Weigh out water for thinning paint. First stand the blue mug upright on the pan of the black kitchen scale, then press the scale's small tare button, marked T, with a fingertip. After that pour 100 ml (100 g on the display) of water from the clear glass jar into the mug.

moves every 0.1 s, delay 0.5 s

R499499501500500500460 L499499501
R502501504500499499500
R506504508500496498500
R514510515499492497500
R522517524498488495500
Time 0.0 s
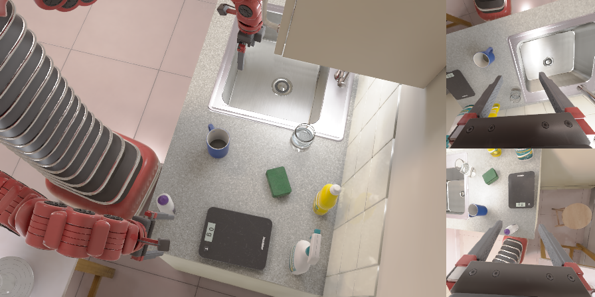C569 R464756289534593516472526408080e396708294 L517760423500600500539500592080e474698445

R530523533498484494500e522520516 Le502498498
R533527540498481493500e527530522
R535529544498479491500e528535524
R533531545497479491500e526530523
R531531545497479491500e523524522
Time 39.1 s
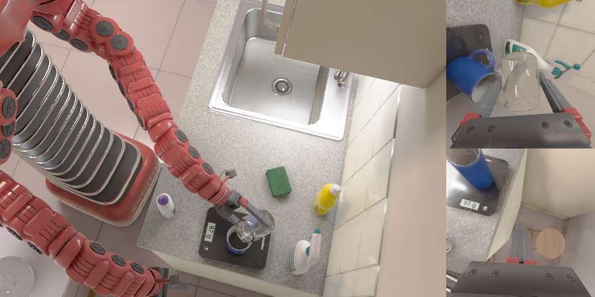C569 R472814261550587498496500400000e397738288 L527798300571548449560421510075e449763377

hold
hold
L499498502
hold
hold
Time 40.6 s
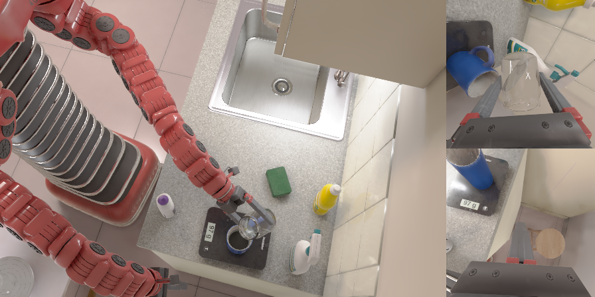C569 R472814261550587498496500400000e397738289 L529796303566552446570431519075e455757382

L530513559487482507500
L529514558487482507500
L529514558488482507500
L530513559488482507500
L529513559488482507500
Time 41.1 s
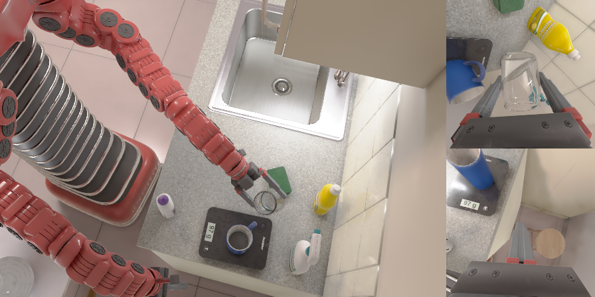C569 R472814261550587498496500400000e397738288 L541799323569552449573449547075e458766394

L529513559487482507500
L528513558487482508500
L529514559487482508500
L528514558487482508500
L528517557488482507500
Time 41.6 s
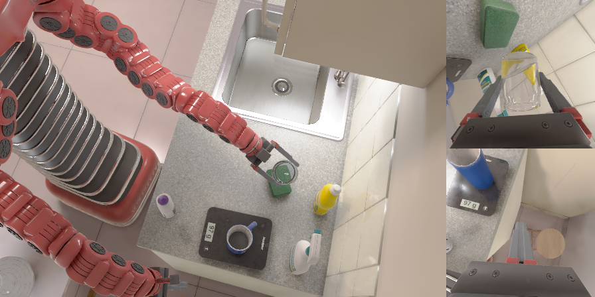C569 R472814261550587498496500400000e397738288 L553805345574552458563466570075e460775401

L524525551489484506500
L519533541491487505500
L511536527
L505530515497496501500
L500523506
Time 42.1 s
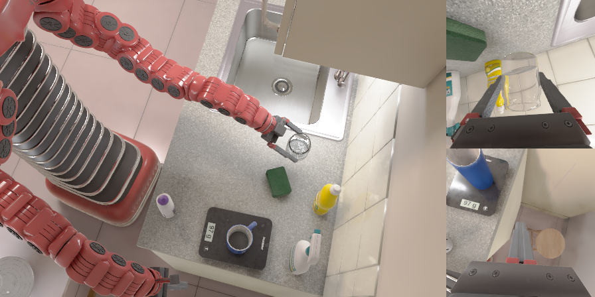C569 R472814261550587498496500400000e397738288 L566812370578554468544489589075e466779411

L497516501
hold
hold
hold
hold
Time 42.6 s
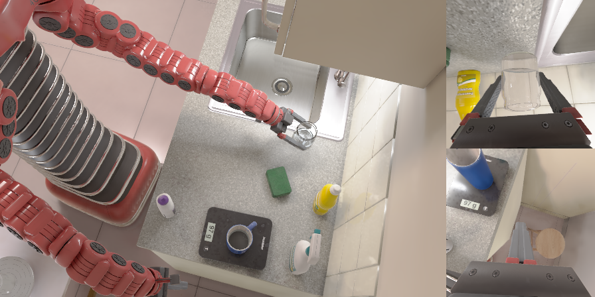C569 R472814261550587498496500400000e397738288 L574827383579556474531500595075e473780419

hold
L499499500
L499499499500500500500
hold
L498499500
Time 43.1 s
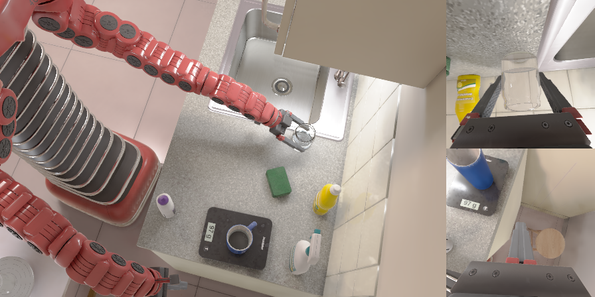C569 R472814261550587498496500400000e397738288 L573829383579556474531500595075e473781419

hold
hold
hold
L499499501500500500510
hold
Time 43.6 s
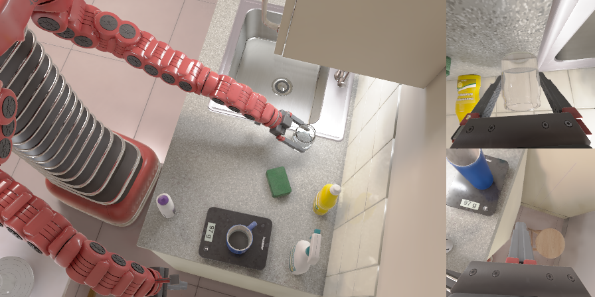C569 R472814261550587498496500400000e397738288 L573829383579556475531500595075e473780418

hold
hold
L497498501
L492494503
L485490505
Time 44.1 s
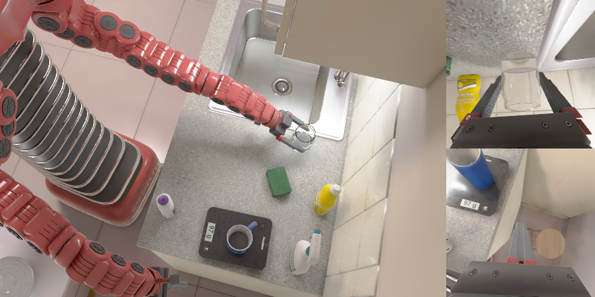C569 R472814261550587498496500400000e397738288 L573829383579556475531500595076e473780418

L476482508e474520502
L468476510
L462471513
L459470514
L464475513
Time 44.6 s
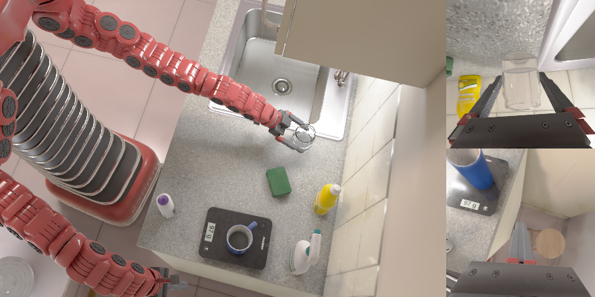C569 R472814261550587498496500400000e397738288 L571828383579556475531500595080e471783419

L473481510
L485489507
L493494504
hold
hold
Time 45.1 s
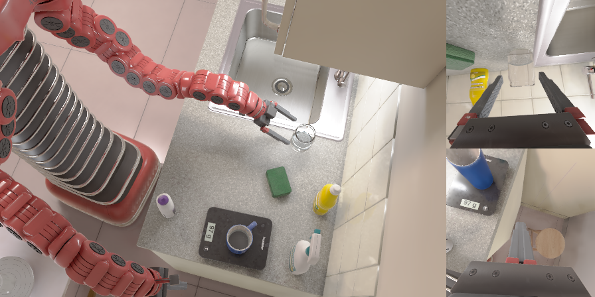C569 R472814261550587498496500400000e397738288 L558818387579556474531500595080e457790416

R499498501
R499498501500500500540
R499498501500500500540
R499498502500500500540
R499498502500500500540
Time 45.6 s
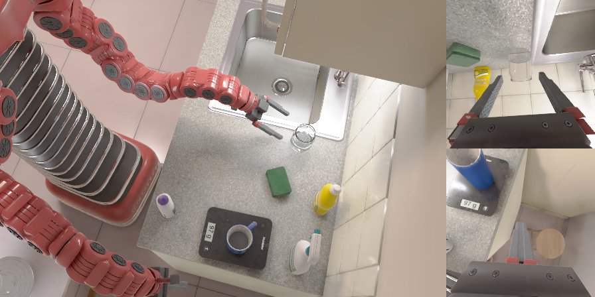C569 R472814261550587498496500400000e398738288 L552815390579556475531500595080e451792414

R499499501500500500540
R499499501500500500536
hold
hold
hold
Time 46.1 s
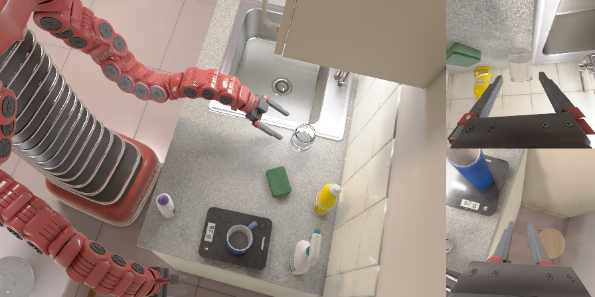C569 R472814261550587498496500400036e398738288 L552815389579556475531500595080e451791414

hold
R499498501
hold
hold
hold
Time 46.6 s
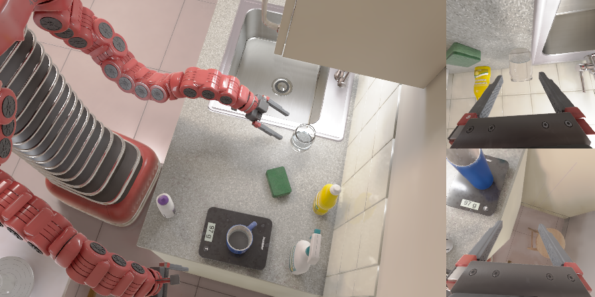C569 R472814261550587498496500400080e398738288 L552815389579556475531500595080e451792414

hold
hold
hold
hold
hold
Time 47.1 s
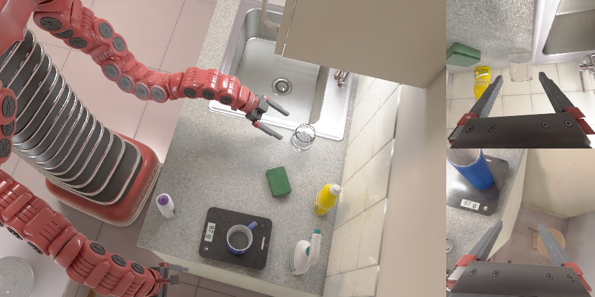C569 R472814261550587498496500400080e398738288 L552815389579556475531500595080e451792414

hold
hold
hold
hold
hold
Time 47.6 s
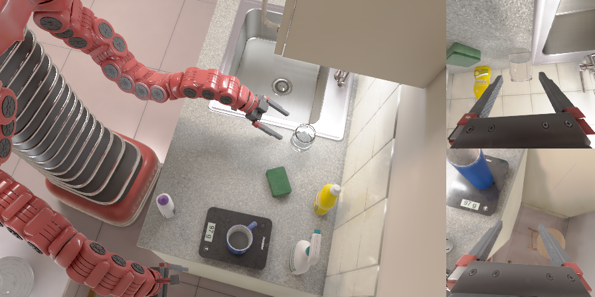C569 R472814261550587498496500400080e398738288 L552815389579556475531500595080e451792414

hold
hold
hold
hold
hold
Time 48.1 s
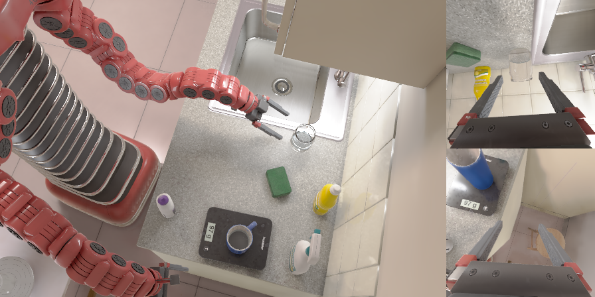C569 R472814261550587498496500400080e398738288 L552815389579556475531500595080e451792414

done
